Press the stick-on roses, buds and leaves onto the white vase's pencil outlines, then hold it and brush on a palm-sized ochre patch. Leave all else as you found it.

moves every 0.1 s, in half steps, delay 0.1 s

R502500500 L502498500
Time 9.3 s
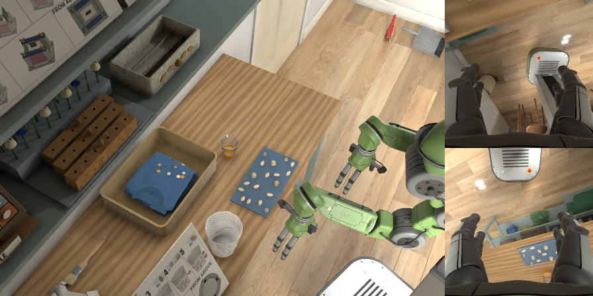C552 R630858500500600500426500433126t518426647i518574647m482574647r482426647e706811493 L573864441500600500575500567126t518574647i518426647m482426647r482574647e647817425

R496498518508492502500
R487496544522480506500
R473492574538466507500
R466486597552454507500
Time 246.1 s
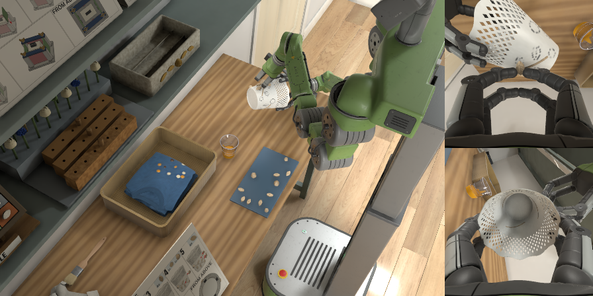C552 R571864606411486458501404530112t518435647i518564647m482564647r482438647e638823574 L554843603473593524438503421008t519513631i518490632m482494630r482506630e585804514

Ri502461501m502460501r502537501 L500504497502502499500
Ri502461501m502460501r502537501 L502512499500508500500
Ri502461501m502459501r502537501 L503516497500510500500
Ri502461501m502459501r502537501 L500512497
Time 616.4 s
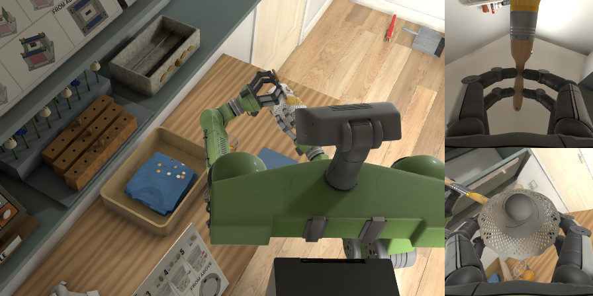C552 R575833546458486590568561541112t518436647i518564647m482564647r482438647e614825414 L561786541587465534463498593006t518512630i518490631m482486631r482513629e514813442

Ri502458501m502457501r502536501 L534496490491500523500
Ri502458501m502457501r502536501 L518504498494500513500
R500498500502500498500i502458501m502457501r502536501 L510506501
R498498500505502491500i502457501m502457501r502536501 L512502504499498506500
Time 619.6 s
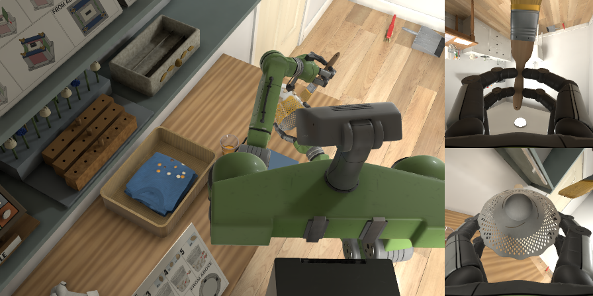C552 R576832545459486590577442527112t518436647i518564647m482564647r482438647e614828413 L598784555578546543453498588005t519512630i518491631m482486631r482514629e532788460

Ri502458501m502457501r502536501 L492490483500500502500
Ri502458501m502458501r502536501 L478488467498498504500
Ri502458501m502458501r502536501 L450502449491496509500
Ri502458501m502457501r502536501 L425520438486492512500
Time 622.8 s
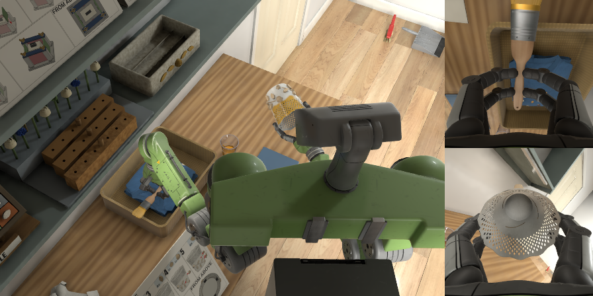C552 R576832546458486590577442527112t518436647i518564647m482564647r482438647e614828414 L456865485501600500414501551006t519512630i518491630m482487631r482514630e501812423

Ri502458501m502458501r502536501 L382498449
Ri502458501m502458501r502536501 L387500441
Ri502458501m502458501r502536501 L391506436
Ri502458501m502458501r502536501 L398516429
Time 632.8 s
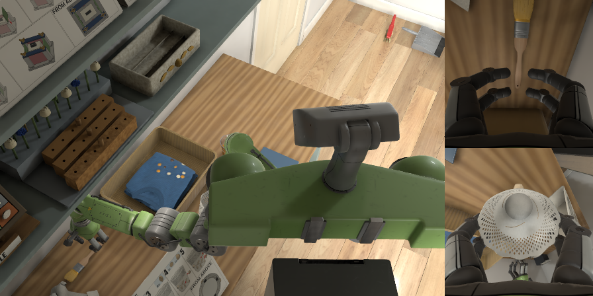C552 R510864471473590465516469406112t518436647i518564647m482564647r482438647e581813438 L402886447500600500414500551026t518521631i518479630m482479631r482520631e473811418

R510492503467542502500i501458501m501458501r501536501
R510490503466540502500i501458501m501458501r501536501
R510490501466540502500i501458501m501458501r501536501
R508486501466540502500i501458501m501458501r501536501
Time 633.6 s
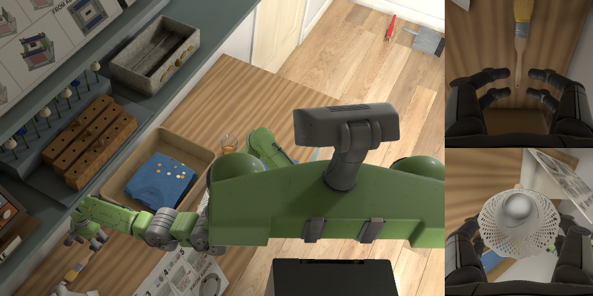C552 R512859473447568449468428438112t518436647i518564647m482564647r482438647e589814441 L402886447500600500414500551026t518521631i518479630m482479630r482521631e473811418

R514488502460536499500i501458501m501458501r501536501
R516490504458534499500i501458501m501458501r501536501
R520490505458532499500i501458501m501458501r501536501
R522492505458532499500i501458501m501458501r501536501
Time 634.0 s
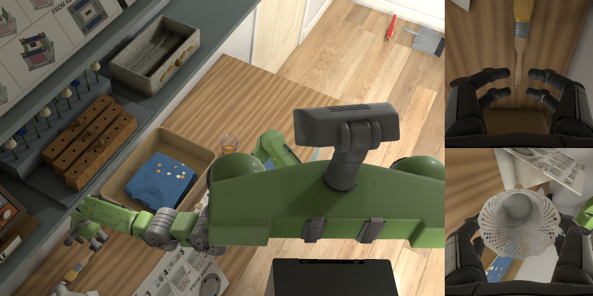C552 R514857474435553446455416471112t518435647i518564647m482564647r482438647e594816441 L402886447500600500414500551026t518521631i518479630m482479630r482521631e473811418

R523492507458532499500i501458501m501458501r501536501
R523494507456530498500i501458501m501458501r501536501
R525494509454528500500i501458501m501458501r501536501 L506492501
R527496511454526500500i501458501m501458501r501536501e520510499 L523474509501504496500
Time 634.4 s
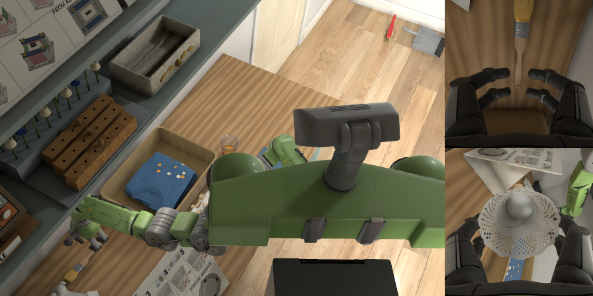C552 R518856476424538448451413508112t518435647i518564647m482564647r482438647e599818439 L402886447500600500414500551026t518521631i518479630m482479630r482521631e474811418

R528496514454526500500i501458501m501458501r501536501e520514499 L546454522501508492500
R528496514454526500500i501458501m501458501r501536501 L572442537499510490500
R530496518453526502500i501458501m501458501r501536501 L595440548497514490500
R532498520453524502500i501458501m501458501r501536501 L610448554498516488500
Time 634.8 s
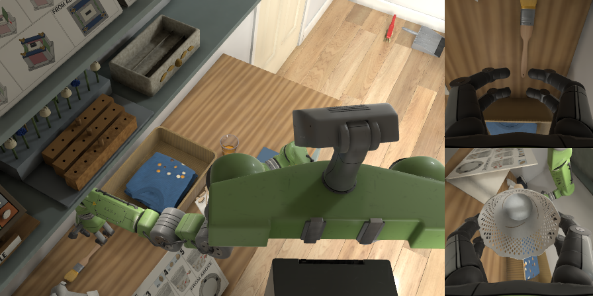C552 R523855479414522453456422545112t518436647i518564647m482564647r482438647e603820438 L413877453504600499417504555026t518521631i518479630m482479630r482521631e481812419

R531496522453524502500i501458501m501458501r501536501 L616458555500518488500
R531496524453524502500i501458501m501458501r501536501 L616468553499518490500
R531496528451524504500i501458501m501458501r501536501 L618476551499520490500
R530496532453524504500i501458501m501458501r501536501 L623482550499520490500
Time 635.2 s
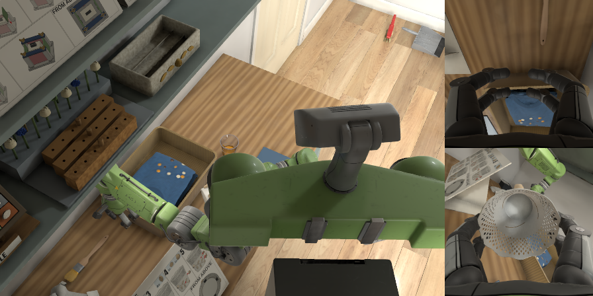C552 R528854484408509462465439571112t518436647i518564647m482564647r482438647e606821438 L433870463510600498423509564026t518521631i518479630m482479630r482521631e490812420

R530496536453526504500i501458501m501458501r501536501 L625486548501520490500
R529498538453526504500i501458501m501458501r501536501 L625492544501522490500
R529498540455526504500i501458501m501458501r501536501 L628498541503522492500e546506490
R527498544455528506500i501458501m501458501r501536501 L628504537503522492500e544512487
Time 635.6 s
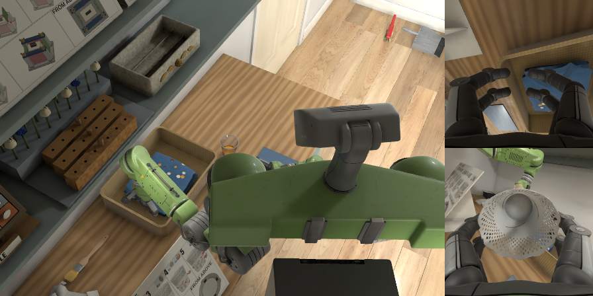C552 R535853493402495481483471594112t518436647i518564647m482564647r482438647e610822437 L460867474515599496436513575026t518521631i518479630m482479630r482521631e503812418

R524500547455528506500i501458501m501458501r501536501 L629508533503522492500
R526500552455528508500i501458501m501458501r501536501 L629514529505522491500
R523500553457528509500i501458501m501458501r501536501 L632520525507522491500
R523500553457530509500i501458501m501458501r501536501 L631526519507522491500
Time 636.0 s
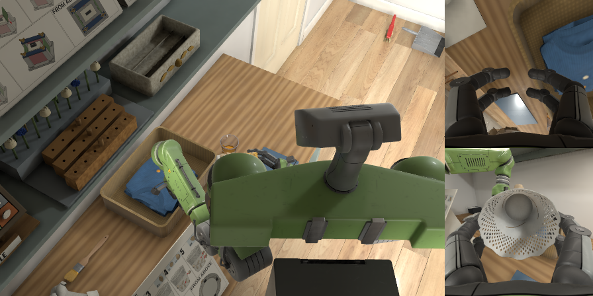C552 R540854505401488503503502600112t518436647i518564647m482564647r482438647e612823436 L486869480518598496449513585026t518521631i518479630m482479630r482521631e511814414

R521500555459530509500i501458501m501457501r501536501 L629530514509522491500
R520500551462526511500i501458501m501457501r501536501 L628534508509522489500
R516500544468522510500i501458501m501457501r501536501 L627540504511522489500
R512498532477516507500i501458501m501457501r501536501 L625546500513520490500
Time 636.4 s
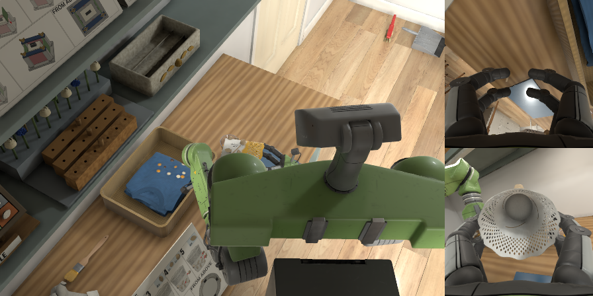C552 R543854515404486524519528594112t518436647i518564647m482564647r482438647e612823434 L509875483522598498461511591026t518521631i518479630m482479630r482521631e515816410

R506498519485510504500i501458501m501458501r501536501 L620554493516518488500
R501496508496506503500i501458501m501457501r501536501 L613564486516518488500
R500498500500502502500i501458501m501457501r501536501 L597570482516516488500
Ri501458501m501457501r501536501 L566562486511510489500
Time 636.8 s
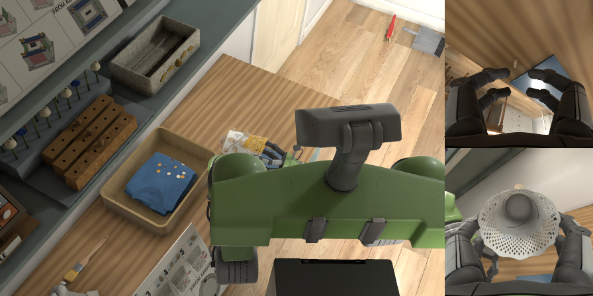C552 R545854521407486534526540588112t518436647i518564647m482564647r482438647e612824434 L535888483529596503476504597026t518521631i518479630m482479630r482521631e518821403

Ri501458501m501457501r501536501 L533546492509506493500
Ri501458501m501457501r501536501 L515526496
Ri501458501m501457501r501536501 L505512495
Ri501458501m501457501r501536501 L502502498
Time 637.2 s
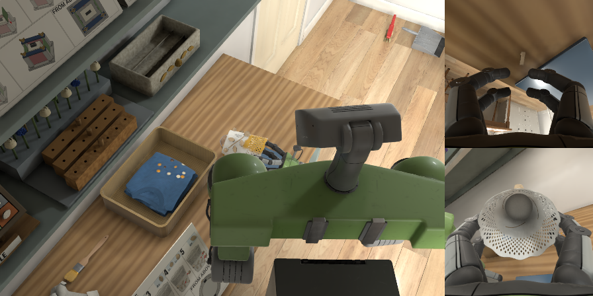C552 R545855521407486533525540588112t518436647i518564647m482564647r482438647e612824434 L542896481533594507480500598026t518521631i518479630m482479630r482521631e518823401

Ri501458501m501457501r501536501
Ri501458501m501457501r501536501
Ri501458501m501457501r501536501
Ri501458501m501457501r501536501
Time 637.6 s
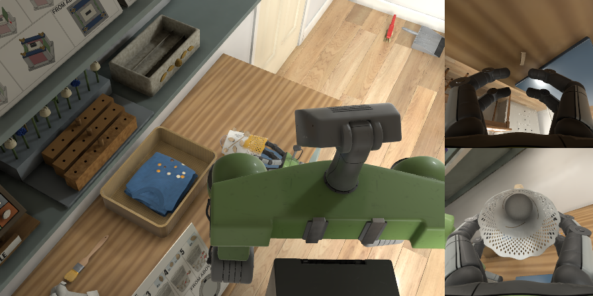C552 R545854521407486533525540588112t518436647i518564647m482564647r482438647e612824434 L542896481533594507480500598026t518521631i518479630m482479630r482521631e518823401

Ri501458501m501457501r501536501
Ri501458501m501457501r501536501 L498500498
R498496498i501458501m501457501r501536501
Ri501458501m501457501r501536501
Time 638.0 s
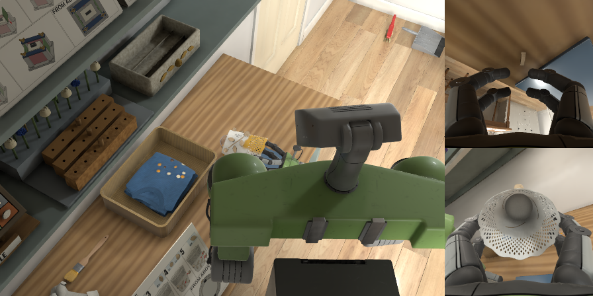C552 R545854521407486533525540588112t518436647i518564647m482564647r482438647e612824434 L542896481533594507480500598026t518521631i518479630m482479630r482521631e518823401

Ri501458501m501457501r501536501
Ri501458501m501457501r501536501
Ri501458501m501457501r501536501
Ri501458501m501457501r501536501 L500502498
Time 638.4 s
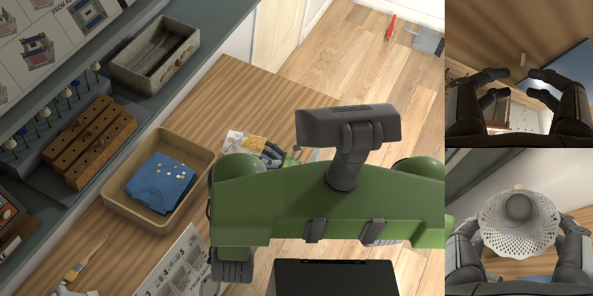C552 R545854521407486533525540588112t518436647i518564647m482564647r482438647e612824434 L542896481533594507480500598026t518521631i518479630m482479630r482521631e518823401

Ri501458501m501457501r501536501 L499510496500502500500
Ri501458501m501457501r501536501 L499516496500504500500
Ri501458501m501457501r501536501 L499520496500504500500
Ri501458501m501457501r501536501 L498516498
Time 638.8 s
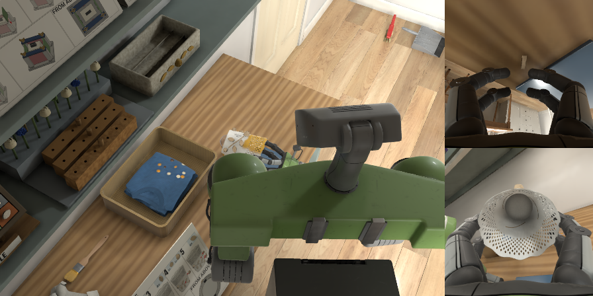C552 R545854521407486533525540588112t518436647i518564647m482564647r482438647e612824434 L542898481533594506481500598026t518521631i518479630m482479630r482521631e518824401

Ri501458501m501457501r501536501 L501512494
Ri501458501m501457501r501536501 L501506492
Ri501458501m501457501r501536501 L503502490
Ri501458501m501457501r501536501 L501498490
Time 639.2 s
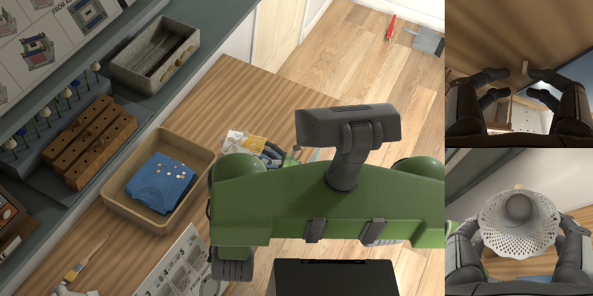C552 R545854521407486533525540588112t518436647i518564647m482564647r482438647e612824434 L542901480533594506482500598026t518521631i518479630m482479630r482521631e518824401

Ri501458501m501457501r501536501 L501496490
Ri501458501m501457501r501536501 L501496492
Ri501458501m501457501r501536501 L503496492
Ri501458501m501457501r501536501
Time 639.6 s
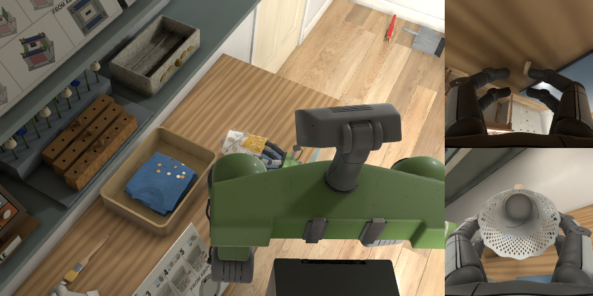C552 R545854521407486533525540588112t518436647i518564647m482564647r482438647e612824434 L542901479533594506482500598026t518521631i518479630m482479630r482521631e518824400

Ri501458501m501457501r501536501 L500494498
Ri501458501m501457501r501536501 L500490502
Ri501458501m501457501r501536501 L499486506
Ri501458501m501457501r501536501 L499488506
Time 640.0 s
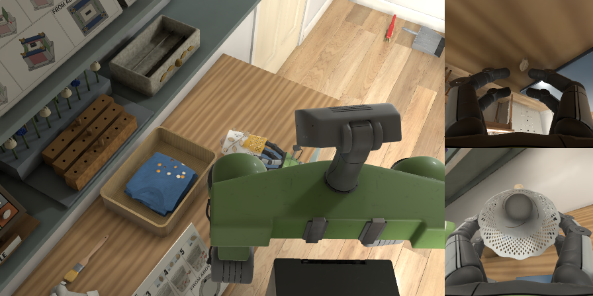C552 R545854521407486533525540588112t518436647i518564647m482564647r482438647e612824434 L542899479533594506482500598026t518521631i518479630m482479630r482521631e518824400

Ri501458501m501457501r501536501 L499490506
Ri501458501m501457501r501536501 L500494502
Ri501458501m501457501r501536501
Ri501458501m501457501r501536501
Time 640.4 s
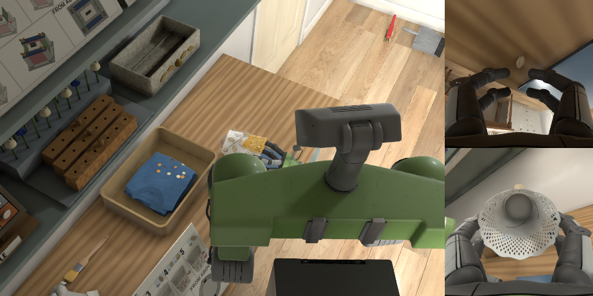C552 R545854521407486533525540588112t518436647i518564647m482564647r482438647e612824434 L542898480533594506482500598026t518521631i518479630m482479630r482521631e518823401

Ri501458501m501457501r501536501
Ri501458501m501457501r501536501 Lt500498500r500499500
Ri501458501m501457501r501536501 L498498498500510500500i500501500m500501500
Ri501458501m501457501r501536501 L498500498500524500500t500496499i500505498m500505498r500495498
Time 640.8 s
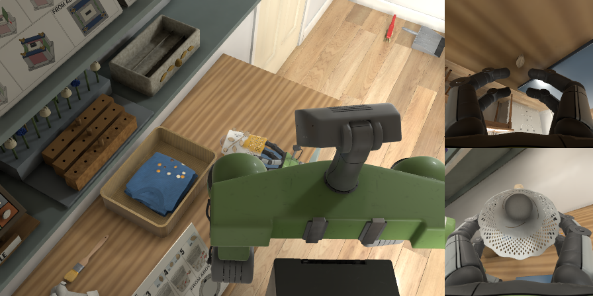C552 R545854521407486533525540588112t518436647i518564647m482564647r482438647e612824434 L542898480533594506483500598025t518520631i518479630m482479630r482520631e518823401

Ri501458501m501457501r501536501 L498502498500528500500t500499500i500502500m500503500r500498500
Ri501458501m501457501r501536501 L499504496500522500500t500498499i500504499m500504499r500496499
Ri501458501m501457501r501536501 L499510496500514500500t500495498i500508497m500508497r500492497
Ri501458501m501457501r501536501 L500516498t500500499i500502500m500502500r500498500
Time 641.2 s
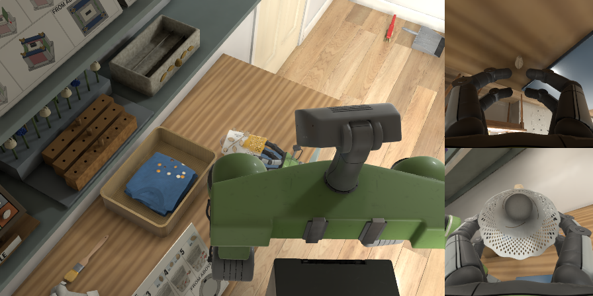C552 R545854521407486533525540588112t518436647i518564647m482564647r482438647e612824434 L541899479534594500499500600019t518517630i518483630m482483630r482517630e518824404

Ri501458501m501457501r501536501 L500518498t500502501i500498501m500497501r500503501
Ri501458501m501457501r501536501 L501514496r500505502
Ri501458501m501457501r501536501 L500506498
Ri501458501m501457501r501536501 Li500499501m500499501
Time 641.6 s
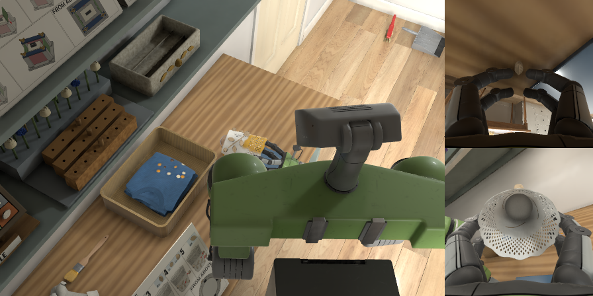C552 R545854521407486533525540588112t518436647i518564647m482564647r482438647e612824434 L541902479534594499501500600019t518518630i518483630m482483630r482517630e518824405

Ri501458501m501457501r501536501
Ri501458501m501457501r501536501
Ri501458501m501457501r501536501
R500498498508502497500i501458501m501457501r501536501
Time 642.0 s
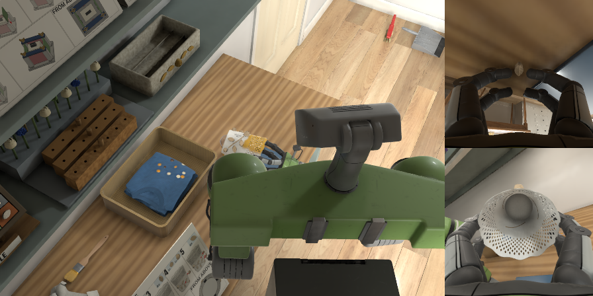C552 R545854521407486533525540588112t518436647i518564647m482564647r482438647e612824434 L541902479534594499501500600020t518518630i518482630m482482631r482518630e518824405

R500498498521504493500i501458501m501457501r501536501
R501498496523504493500i501458501m501457501r501536501
Ri501458501m501457501r501536501
R500498498504500501500i501458501m501457501r501536501
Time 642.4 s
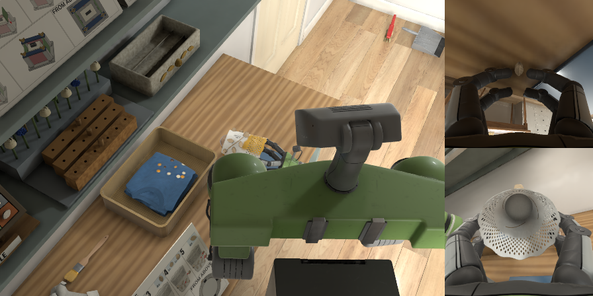C552 R545854521407486534529528592112t518436647i518564647m482564647r482438647e612824433 L541902479534594499501500600020t518518630i518482631m482482631r482518630e518824405

Ri501458501m501457501r501536501
Ri501458501m501457501r501536501
Ri501458501m501457501r501536501 Lt500499500
Ri501458501m501457501r501536501 Lt500494500i500505500m500505500r500495500
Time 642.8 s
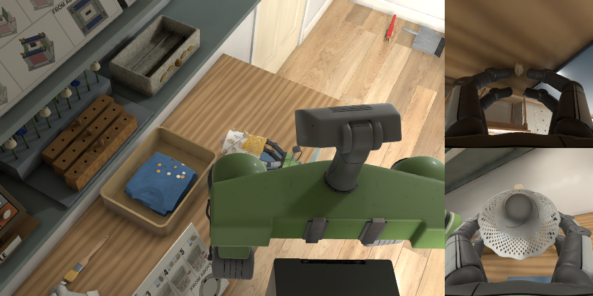C552 R545855521407486533529528592112t518436647i518564647m482564647r482438647e612824434 L541902479534594499501500600020t518518630i518482631m482482631r482518630e518824405

Ri501458501m501457501r501536501 L500500498
Ri501458501m501457501r501536501 Li500505500m500505500
Ri501458501m501457501r501536501 Lt500497500i500505500m500505500r500495500
Ri501458501m501457501r501536501 L500498498i500505500m500505500r500495500
